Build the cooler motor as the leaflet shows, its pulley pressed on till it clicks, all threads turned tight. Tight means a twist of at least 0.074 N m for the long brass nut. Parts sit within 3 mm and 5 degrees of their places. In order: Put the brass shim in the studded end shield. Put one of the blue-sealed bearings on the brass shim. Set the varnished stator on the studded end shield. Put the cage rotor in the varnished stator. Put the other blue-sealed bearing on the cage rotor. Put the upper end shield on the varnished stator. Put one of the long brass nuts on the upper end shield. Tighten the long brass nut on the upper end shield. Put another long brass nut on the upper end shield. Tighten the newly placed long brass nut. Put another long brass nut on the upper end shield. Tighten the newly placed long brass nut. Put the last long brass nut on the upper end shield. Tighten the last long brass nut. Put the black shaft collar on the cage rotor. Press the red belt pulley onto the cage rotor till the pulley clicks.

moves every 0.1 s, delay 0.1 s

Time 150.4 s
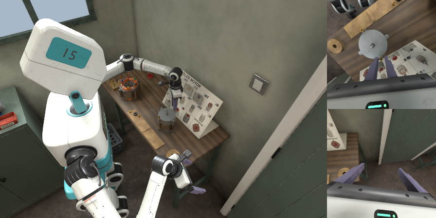C547 R536716347558579519532500405128e470701276 L516734474501600500474500597024e446668501

L466486506500460500500
L459498507500457501500
L458508507499455501500
L459513507499454501500
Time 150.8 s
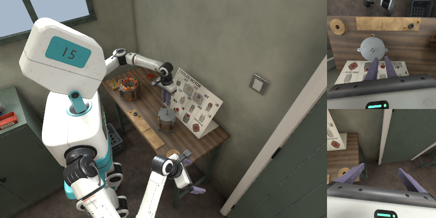C547 R536716347558579519532500405128e469700276 L501729476501600500424501565024e435664510

L461516507500453501500
L463517506500453501500
L463518506500454501500
L463517506500454500500
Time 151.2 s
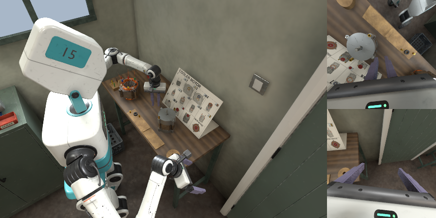C547 R536716347558579519532500405128e469700276 L484736479500600501400500500024e421667517

L462517506499453500500e466503510
L463519506499453500500e466502508
L464522506499454500500
L466527506500455501500
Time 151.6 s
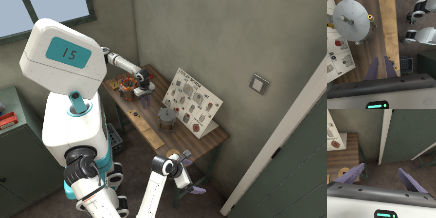C547 R536716347558579519532500405128e470701276 L468744482501600500423501436024e406669522

L470532505500456501500
L478533504500462500500
L487532503500470500500
L494526501500481500500
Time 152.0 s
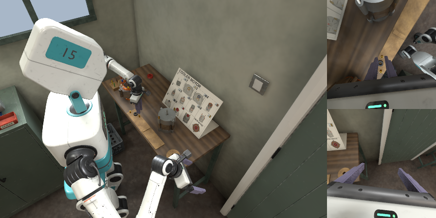C547 R536716347558579519532500405128e470701276 L456758484500600500474500404024e395672523

L498517500500492500500
L499509500
hold
L501501500
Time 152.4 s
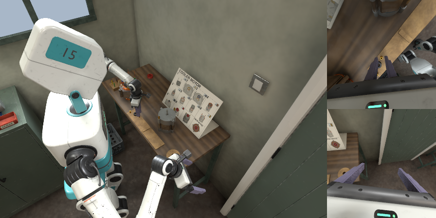C547 R536716347558579519532500405128e470701276 L455764484500600500485500401024e395674523

hold
L500500500
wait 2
L500506500500499500500
L500511501
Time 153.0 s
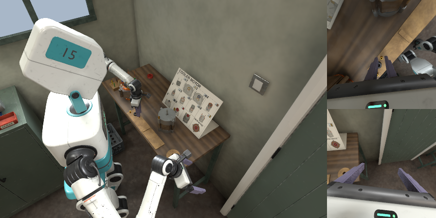C547 R536716347558579519532500405128e470701276 L455764484500600501485500401024e395674523

L500512500
L500510500500500500476
L500506500
L500502500
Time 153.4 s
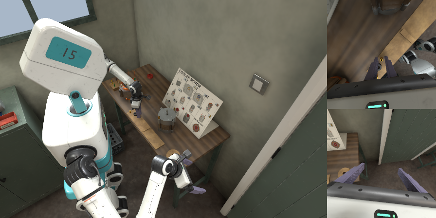C547 R536716347558579519532500405128e470701276 L455769484500600501486500401024e396676522

hold
hold
hold
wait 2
L500494500500499500500
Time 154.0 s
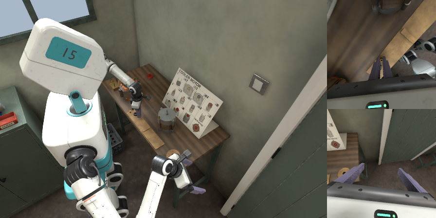C547 R536716347558579519532500405128e470701276 L455770484500600501486501401009e397676522

L500486500500497500500
L503475499500491500500
L507466496500483500500e502490501
L514460492500475500500e510488501
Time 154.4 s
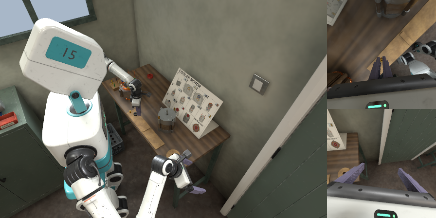C547 R536716347558579519532500405128e470701276 L456762484500600500496500400009e395675523

L521459488500471500500
L527462484500469500500
L532467482500467500500
L536472480500465500500
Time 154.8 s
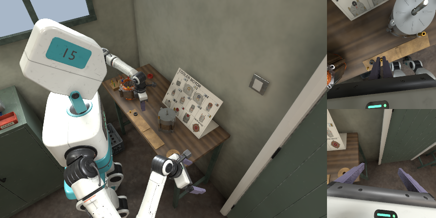C547 R536716347558579519532500405128e470701276 L464746479500600501534500406009e403670522

L538475479499465500500
L540478478500464500500
L541480477500464500500
L541482477500465499500e540491478
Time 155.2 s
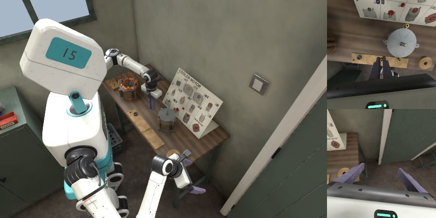C547 R536716347558579519532499405128e470701276 L483734469499600500581501441009e422668517

L541482477500466499500e539490476
L542482477500466499500e536490474
L541484477500468499500
L537490479500473499500
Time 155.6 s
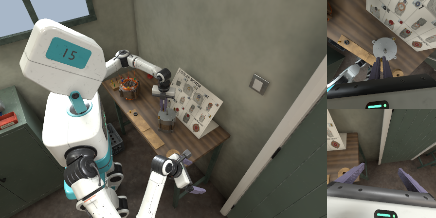C547 R536716347558579519532499405128e470701276 L501726459499600500599501489009e440664506

L533497482500478499500
L522509488500483499500
L511518494500489499500
L504517499500494499500
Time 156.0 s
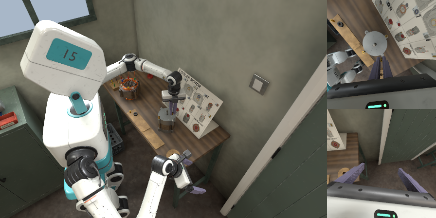C547 R536716347558579519532500405128e470701276 L513727452500600500598500520009e451663495

L500511500
L499505500500500500500
hold
hold
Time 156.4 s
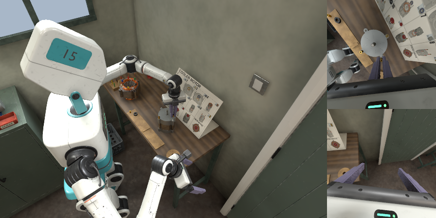C547 R536716347558579519532500405128e470701276 L513731452500600500597500523009e452666495

L500500500
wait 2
L500504500
L500509500
L500512500
L500512500
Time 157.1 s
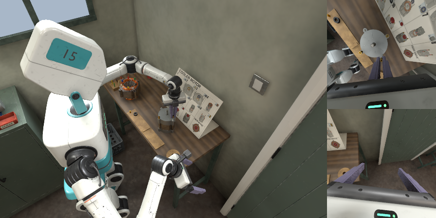C547 R536716347558579519532500405128e470701276 L513734452500600500597500523009e452667495

L500510500
L500508500
L500507500
L500506500
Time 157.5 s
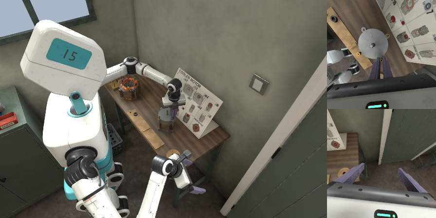C547 R536716347558579519532500405128e470701276 L513738452500600500597500523009e452669495

hold
hold
L500501500499523500500
L500501500499547500500
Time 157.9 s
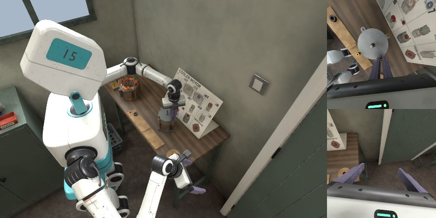C547 R536716347558579519532500405128e470701276 L513739452500600500598500519009e452669495

L500501500500555500500
L500501500500555500500
L500501500500556500500
L500501500500556500500
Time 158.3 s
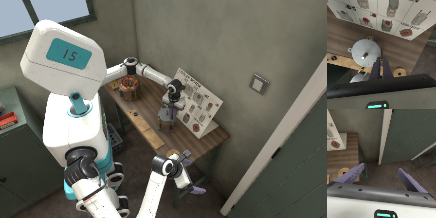C547 R536716347558579519532500405128e470701276 L513739452499600500586500450009e452670495

L500501500499556500500
L500501500499555500500e499496501
L500501500500555499500
L500501500500556499500
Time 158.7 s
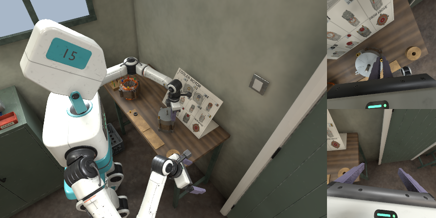C547 R536716347558579519532500405128e470701276 L513739452499600500520500402009e452669494

L500501500499556500500
L500501500499556500500
L500501500500556500500
L500501501500555500500
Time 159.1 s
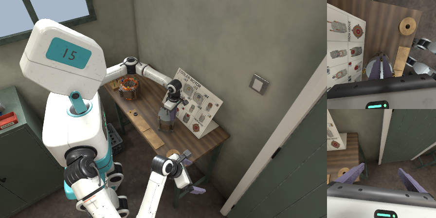C547 R536716347558579519532500405128e470701276 L513739452500600500432500426009e452669495

L500501501500555500500
L500501501500556500500
L500501501500556500500
L500501501500555500500
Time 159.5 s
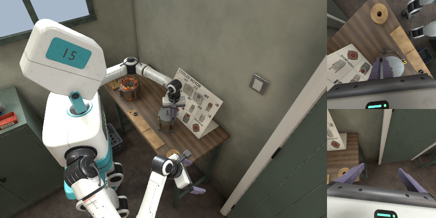C547 R536716347558579519532500405128e470701276 L513739452500600500400500501009e452669495

L500501501500555500500
L500501501500556500500
L500501501500556500500
L500501501500556500500
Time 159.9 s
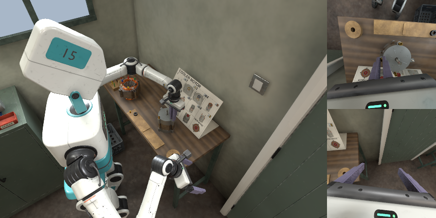C547 R536716347558579519532500405128e470701276 L513739452500600500434500575009e452669495

L500501500499555500500
L500501500499552500500
L500501500500538500500
R500500500 L500501500500522500510
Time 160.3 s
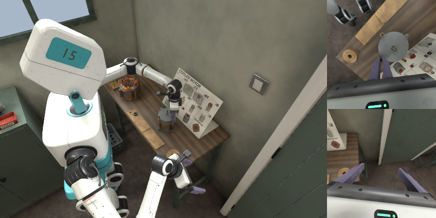C547 R536716347558579519532500405128e470701276 L513739452500600500506500600009e452669495

L500501500500509500509
hold
L500501500500500500500
hold
